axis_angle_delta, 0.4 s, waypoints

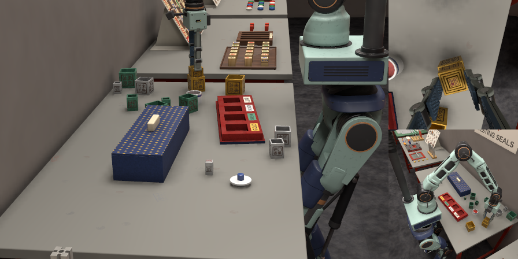R 441 -239 99, 1 0 -100, 36 -93 1, 41. Base. Camera 212 1762 614, 11 -93 -35, -99 -11 -3

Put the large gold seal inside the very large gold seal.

position: 0.0 0.1 -2.0; rotation: 0.55 -0.82 0.13 0.2; gripper: 3.2
base: 0.0 0.0 0.0
